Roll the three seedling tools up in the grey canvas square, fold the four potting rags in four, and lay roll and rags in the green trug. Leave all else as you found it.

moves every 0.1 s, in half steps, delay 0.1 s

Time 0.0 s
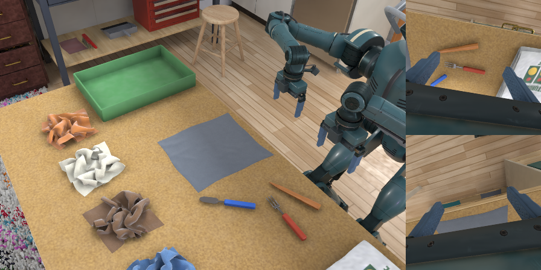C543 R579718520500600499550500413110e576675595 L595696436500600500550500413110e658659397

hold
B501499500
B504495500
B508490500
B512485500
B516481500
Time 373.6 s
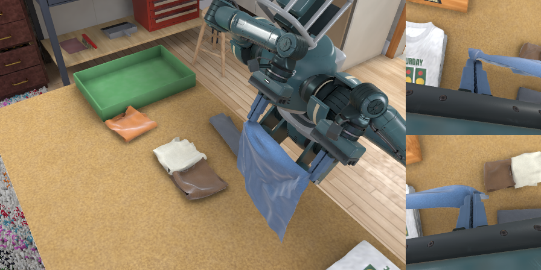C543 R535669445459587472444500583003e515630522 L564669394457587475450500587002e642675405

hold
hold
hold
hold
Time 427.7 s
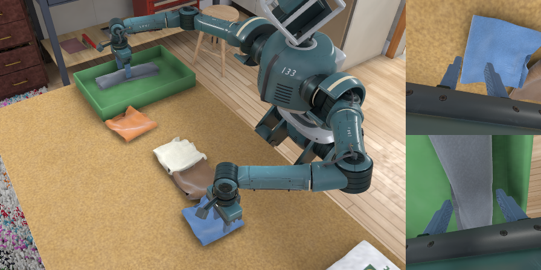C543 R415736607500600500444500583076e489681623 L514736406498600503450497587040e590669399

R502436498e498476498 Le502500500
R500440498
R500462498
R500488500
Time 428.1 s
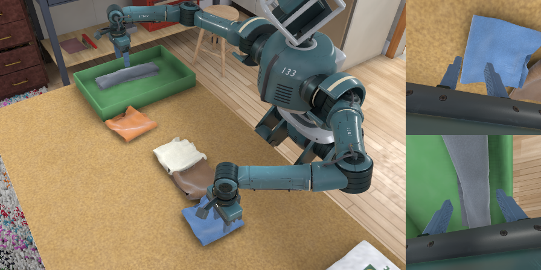C543 R415723606500600500444500583076e488677622 L514736406498600503450497587040e590669399

hold
hold
R509490460500498500497
R518478420
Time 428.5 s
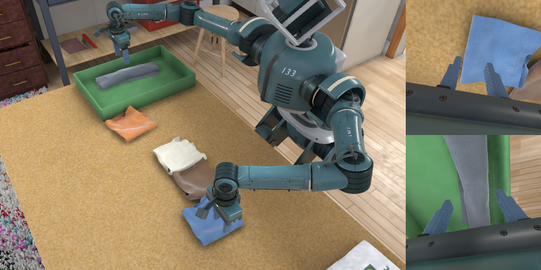C543 R415722606500600500444500583076e488677622 L514736406498600503450497587040e590669399

R523474405502496500497
R523478407500496500497
R523484413
R524488415500498498497
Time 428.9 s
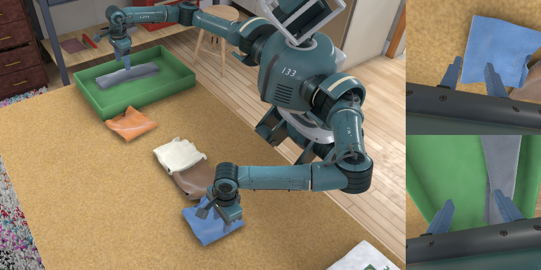C543 R421716583500600500442500581070e486676619 L514736406498600503450497587040e590669399

R525492413500496498500
R524496415500496500497
R524500419500496500500
R524502421500496500497
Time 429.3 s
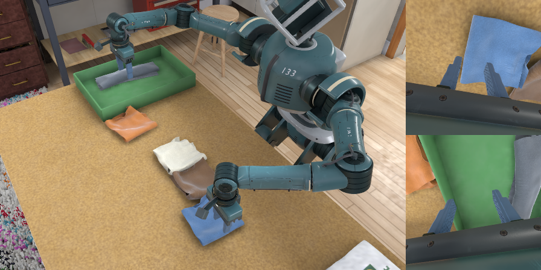C543 R426715565500600500439500580064e482676613 L514736406498600503450497587040e590669399

R522506421
R522510421500498500497e483494465
R524514425500496500500
R524516427500496502497
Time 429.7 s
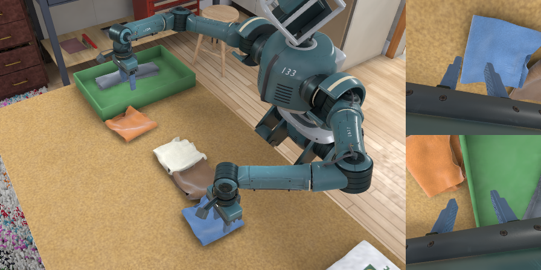C543 R431717549500600501438499579058e479676607 L514736406498600503450497587040e590669399

R524522427
R524524427500498500497
R524528429500496500500
R524530431500496500497
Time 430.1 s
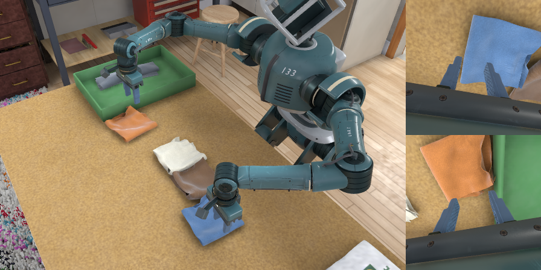C543 R437723531499600501436499577052e474677596 L514736406498600503450497587040e590669399

R524534433500496500500
R522536439500498500497
R513524462
R504506486500500500497
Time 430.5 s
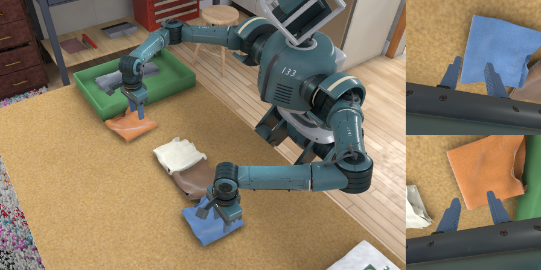C543 R441729519499600501435499576046e472680588 L514736406498600503450497587040e590669399

R500500500
hold
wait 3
R500498502
hold
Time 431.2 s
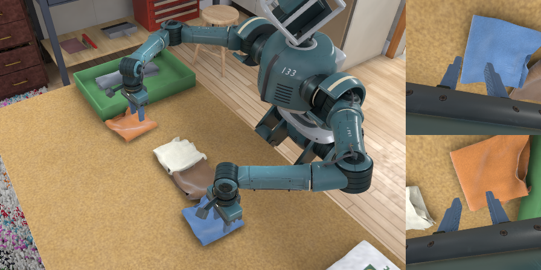C543 R441729519499600501435499576043e472680587 L514736406498600503450497587040e590669399

hold
hold
R502516494502498502497
R502530488
R502538488502496502497
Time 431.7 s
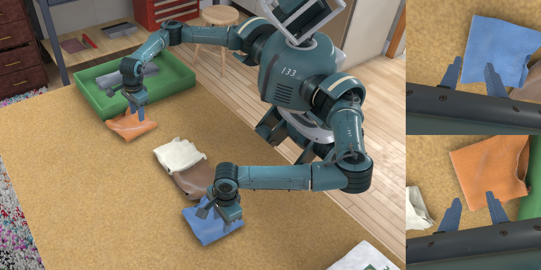C543 R441730519499600502434498575041e472680587 L514736406498600503450497587040e590669399

R502538490502496504500
R502538494504498504496
R500536496504498502500
R500536498
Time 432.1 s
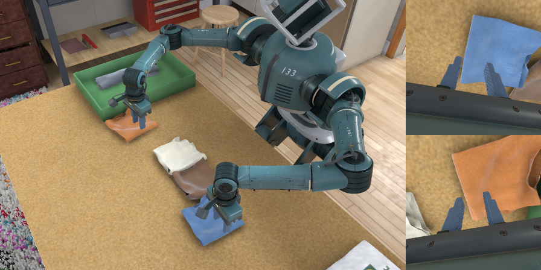C543 R442738517496600504433495574034e472684585 L514736406498600503450497587040e590669399

R500534500
R500526500
R500518500
R500510500
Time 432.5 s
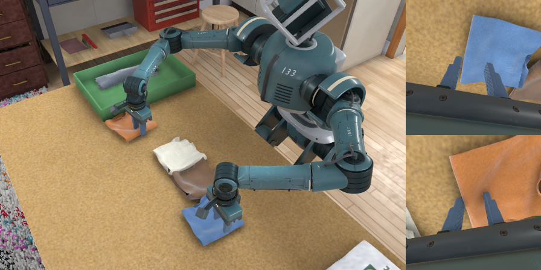C543 R442745516496600505432494573034e472686584 L514736406498600503450497587040e590669399

R500506500
hold
hold
R500502500500500500497
R500502500500500500496
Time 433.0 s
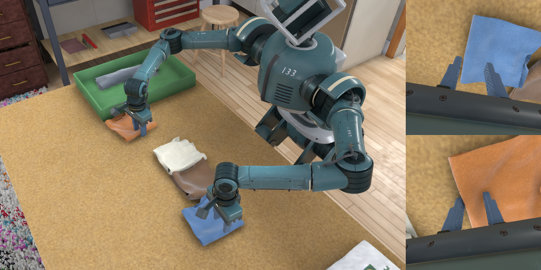C543 R442747516496600505432494573034e472687584 L514736406498600503450497587040e590669399

R500502502
R500502502500500500497
hold
R498502500498500500497
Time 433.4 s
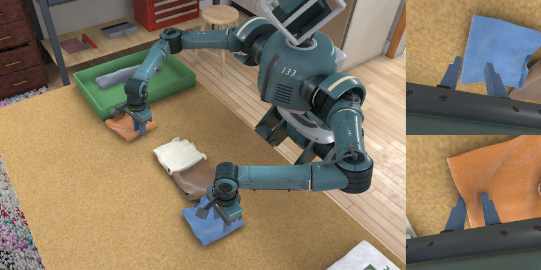C543 R442747517495600505432493573027e472687584 L514736406498600503450497587040e590669399

R498502502
R500504502500500498497
R498504502
R498504502500500500497
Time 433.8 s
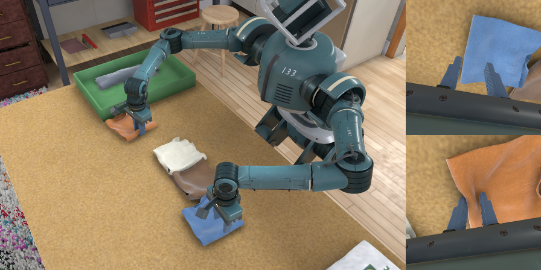C543 R442747517496600504432494573022e472687584 L514736406498600503450497587040e590669399

R498504504
R498504504500500500497
R498504504
R496504504500500500497
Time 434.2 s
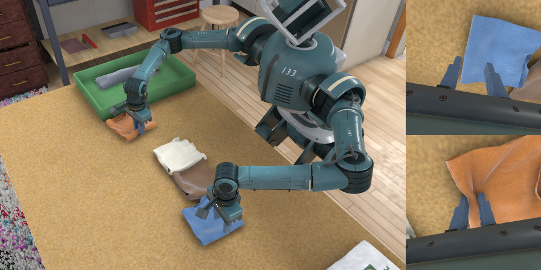C543 R441747517496600504432494573018e472687584 L514736406498600503450497587040e590669399

R496504506
R496504506502500500497
hold
R498504504500502498497
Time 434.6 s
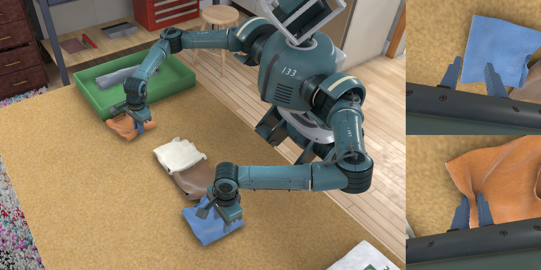C543 R441747517495600504432494573014e472687585 L514736406498600503450497587040e590669399

R498504506
hold
R498504504502500500500
hold
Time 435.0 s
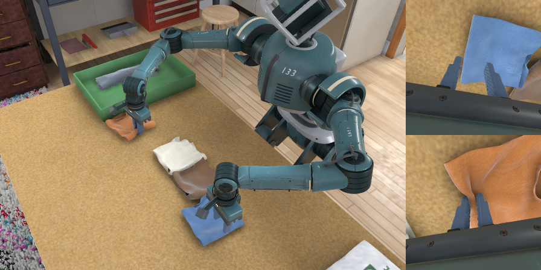C543 R441747518496600504432495573013e472687585 L514736406498600503450497587040e590669399

hold
R498504504500500500497
R498502504500500500497
R498502504500500500497
